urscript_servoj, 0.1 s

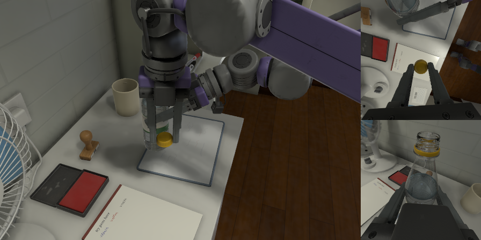R joints 6 29 120 62 37 -71, 689 -126 151, 80 45 -40, 49 -87 0, 58. L joints -17 46 70 -3 82 129, 606 -13 201, 1 1 -100, -93 -36 -1, 31. Torso joints 275. Camera 460 349 564, 23 -73 -64, -95 -32 3
servoj([0.1035, 0.5131, 2.0895, 1.0839, 0.6515, -1.2468]) # right
rq_move(69) # right
servoj([-0.3030, 0.8034, 1.2228, -0.0583, 1.4247, 2.2437]) # left
rq_move(157) # left
set_torso([0.275])

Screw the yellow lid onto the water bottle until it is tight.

servoj([0.0756, 0.4157, 2.1715, 1.0644, 0.6312, -1.2241]) # right
rq_move(86) # right
servoj([-0.2901, 0.7385, 1.1331, -0.0474, 1.4337, 2.3341]) # left
rq_move(173) # left
